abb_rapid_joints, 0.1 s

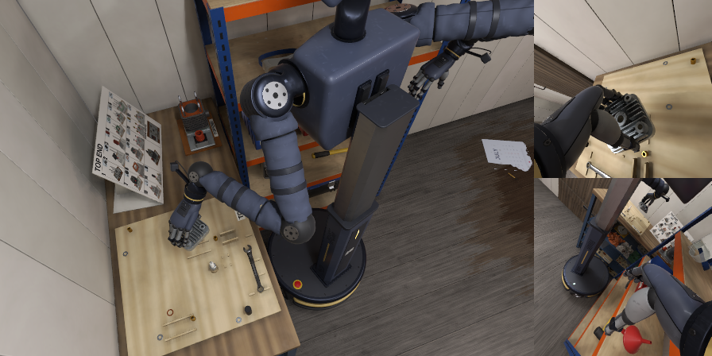R joints 72 143 -118 115 123 -70 -132, 17 -465 242, 0 0 -100, 13 99 0, 96, tips 15 -12 123, 21 106 124, 4 106 125, -13 107 122, -28 104 102. L joints -45 10 40 131 -4 -92 82, 122 524 153, 0 0 -100, 28 -96 -1, 92, tips 15 5 125, 22 -103 125, 4 -101 125, -12 -101 122, -28 -95 107. Torso joints 932. Base. Camera -428 561 1135, 46 -30 -83, -59 -81 -4
T_ROB_R: MoveAbsJ [72.2,142.9,-118.0,115.4,123.4,-69.7,-131.9], vmax, fine, tool0;
T_ROB_R: g_MoveTo 96.0;
T_ROB_R: Set_thumb [15.0,-12.0,123.1];
T_ROB_R: Set_index [21.1,105.7,124.2];
T_ROB_R: Set_middle [4.0,106.2,125.3];
T_ROB_R: Set_ring [-12.5,106.7,121.6];
T_ROB_R: Set_little [-28.1,104.4,102.2];
T_ROB_L: MoveAbsJ [-45.1,10.1,39.5,130.8,-3.9,-91.6,82.2], vmax, fine, tool0;
T_ROB_L: g_MoveTo 91.7;
T_ROB_L: Set_thumb [14.6,4.8,124.9];
T_ROB_L: Set_index [21.6,-102.7,125.2];
T_ROB_L: Set_middle [4.0,-101.1,125.3];
T_ROB_L: Set_ring [-11.8,-101.3,121.6];
T_ROB_L: Set_little [-27.9,-95.2,107.0];
Set_torso [931.8];
Set_base [0.0,0.0,0.0];

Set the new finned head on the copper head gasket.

T_ROB_R: MoveAbsJ [72.2,142.9,-118.0,115.2,123.5,-69.8,-131.9], vmax, fine, tool0;
T_ROB_R: Set_thumb [14.9,-11.9,123.1];
T_ROB_R: Set_index [21.1,105.6,124.3];
T_ROB_R: Set_middle [3.9,106.2,125.3];
T_ROB_R: Set_ring [-12.6,106.7,121.6];
T_ROB_L: MoveAbsJ [-44.2,14.0,35.0,132.7,-3.9,-91.2,79.4], vmax, fine, tool0;
T_ROB_L: g_MoveTo 76.9;
T_ROB_L: Set_thumb [16.3,-65.4,113.1];
T_ROB_L: Set_index [20.7,-63.5,127.9];
T_ROB_L: Set_middle [4.0,-76.2,123.3];
T_ROB_L: Set_ring [-11.1,-89.0,122.8];
T_ROB_L: Set_little [-28.2,-97.4,106.3];
Set_base [0.0,0.1,0.0];
